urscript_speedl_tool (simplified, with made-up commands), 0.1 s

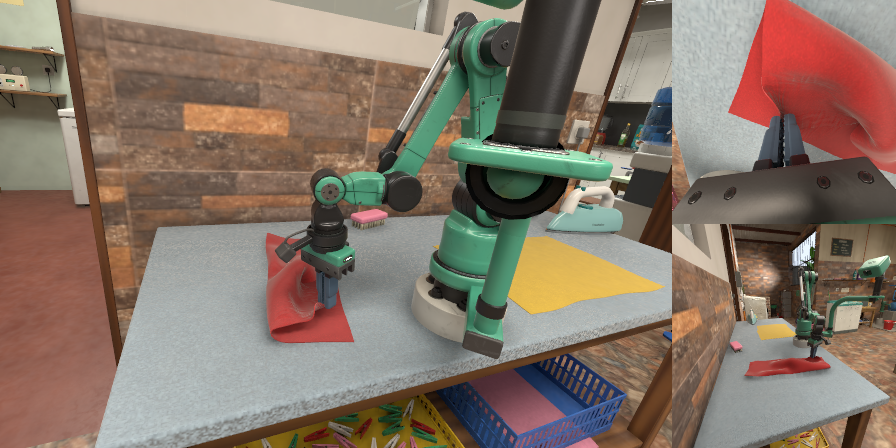R 12 281 445, 8 99 8, -74 0 68, 3. Camera 317, 3 34 94, 100 -9 0

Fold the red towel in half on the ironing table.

speedl(in_tool([0.012, -0.071, -0.023, 0.03, 0.11, 0.15]), a=5)
rq_move(245)
